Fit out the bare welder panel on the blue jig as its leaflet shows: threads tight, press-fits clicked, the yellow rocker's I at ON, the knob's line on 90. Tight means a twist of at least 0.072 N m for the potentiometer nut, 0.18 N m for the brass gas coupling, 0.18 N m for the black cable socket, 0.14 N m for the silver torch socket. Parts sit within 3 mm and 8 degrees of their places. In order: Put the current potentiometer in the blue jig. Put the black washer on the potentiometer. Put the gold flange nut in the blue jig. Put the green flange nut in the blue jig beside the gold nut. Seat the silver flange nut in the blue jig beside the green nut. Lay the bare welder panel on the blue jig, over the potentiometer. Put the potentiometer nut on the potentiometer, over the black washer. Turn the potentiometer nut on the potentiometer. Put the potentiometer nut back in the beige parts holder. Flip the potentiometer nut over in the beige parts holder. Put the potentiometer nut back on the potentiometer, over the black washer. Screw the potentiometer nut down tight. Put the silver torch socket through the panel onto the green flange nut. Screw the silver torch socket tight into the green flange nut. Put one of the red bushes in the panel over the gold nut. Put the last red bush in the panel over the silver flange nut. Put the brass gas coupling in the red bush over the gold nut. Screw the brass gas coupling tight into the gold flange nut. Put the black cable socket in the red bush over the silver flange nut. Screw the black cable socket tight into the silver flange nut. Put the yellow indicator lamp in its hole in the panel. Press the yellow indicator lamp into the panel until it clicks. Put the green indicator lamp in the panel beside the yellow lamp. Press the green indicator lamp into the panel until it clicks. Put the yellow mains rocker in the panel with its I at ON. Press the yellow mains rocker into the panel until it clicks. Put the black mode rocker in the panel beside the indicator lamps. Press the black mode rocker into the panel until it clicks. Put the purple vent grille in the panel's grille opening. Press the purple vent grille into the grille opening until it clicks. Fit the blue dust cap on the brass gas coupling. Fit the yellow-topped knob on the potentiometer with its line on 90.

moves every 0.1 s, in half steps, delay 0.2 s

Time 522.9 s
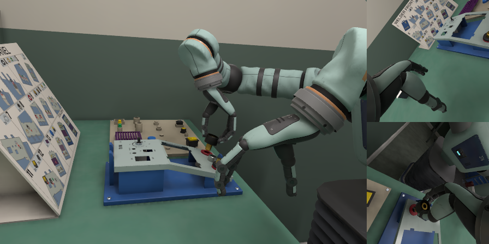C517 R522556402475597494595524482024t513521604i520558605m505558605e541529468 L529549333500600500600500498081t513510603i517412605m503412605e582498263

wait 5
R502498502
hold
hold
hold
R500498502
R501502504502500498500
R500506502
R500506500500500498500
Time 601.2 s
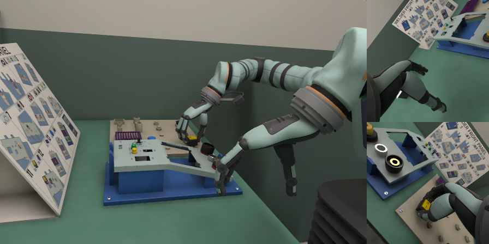C517 R512569428500600499407500463024t513522604i520559605m505559605e572524502 L529549333500600500600500498081t513510603i517412605m503412605e582498263

R502484500
R502480500
R502478500500496500500
R502484500500482502500
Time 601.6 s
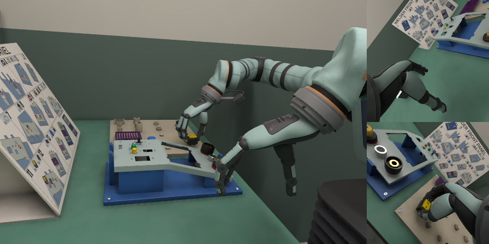C517 R512567429500600499407500463023t513522604i520558605m506558605e572523502 L529549333500600500600500498081t513510603i517412605m503412605e582498263

R502492500500470502500
R502496500500464500500
R502498500500464500500
R504498499500464500500
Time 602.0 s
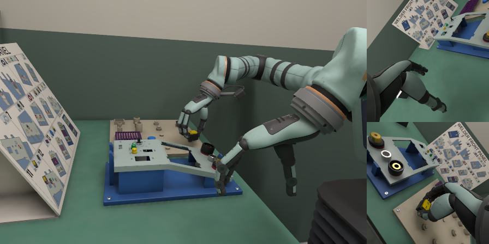C517 R512565428500600500412499452023t513522604i520558605m506558605e573521502 L529549333500600500600500498081t513510603i517412605m503412605e582498263

R504498499500462500500
R502498500500462500500
R502498500500464500500
R502498500500464500500
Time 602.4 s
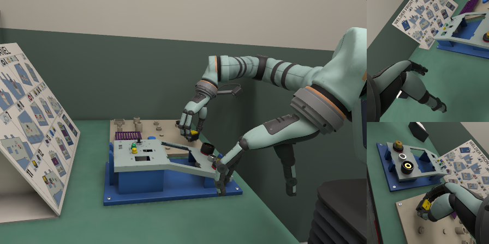C517 R512565428500600500430500429023t513522604i520558605m506558605e574522503 L529549333500600500600500498081t513510603i517412605m503412605e582498263

R504498499500462500500
R504498499500462500500
R502498500500464500500
R502498498502464500500
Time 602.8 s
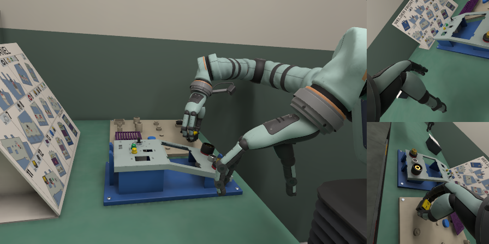C517 R512565428500600499452499412023t513522604i520558605m506558605e572525502 L529549333500600500600500498081t513510603i517412605m503412605e582498263

R502496500502462500500
R502496500500462502500
R504498499500464502500
R504498499500464500500
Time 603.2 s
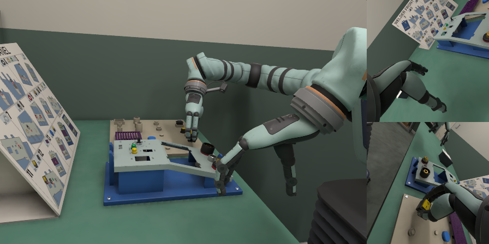C517 R512565428500600500479500402023t513522604i520558605m506558605e568529500 L529549333500600500600500498081t513510603i517412605m503412605e582498263

R502498500500464500500
R502498498502466500500
R502496498502470500500
R502496500500480500500
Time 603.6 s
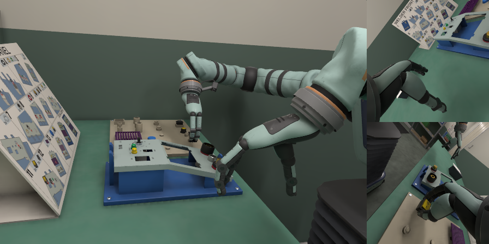C517 R512566428500600499508499400023t513522604i520558605m506558605e564533496 L529549333500600500600500498081t513510603i517412605m503412605e582498263

R504498499500490500500
hold
hold
hold
